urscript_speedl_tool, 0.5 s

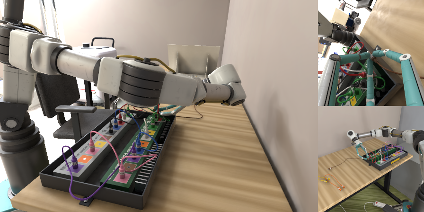R 1 292 716, -82 53 21, 51 85 -12, 8, tips 0 -8 198, 12 4 199, -10 3 199. Base. Camera 346, 1 36 93, 100 -2 0

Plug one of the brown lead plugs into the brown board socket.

speedl(in_tool([0.001, 0.009, 0.007, 0.00, 0.00, 0.00]), a=5)
rq_move(239)
set_thumb([0.000, -0.008, 0.001])
set_index([0.001, 0.000, 0.003])
set_middle([-0.002, 0.002, 0.005])
set_base([0.000, 0.000, 0.000])
